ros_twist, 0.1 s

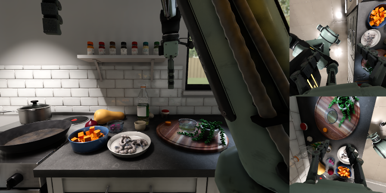R 404 -498 287, 12 -25 -96, -54 80 -27, 58. L 348 -60 374, 0 0 -100, 78 -62 0, 116. Camera 134 -65 292, 70 -70 -13, -71 -71 0

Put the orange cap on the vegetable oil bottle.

right_twist: {linear: {x: 0.076, y: -0.092, z: -0.115}, angular: {x: -0.67, y: 0.19, z: 1.00}}
right_gripper: {position: 0.058}
left_twist: {linear: {x: 0.031, y: 0.007, z: -0.002}, angular: {x: -0.01, y: 0.02, z: 1.68}}
left_gripper: {position: 0.116}
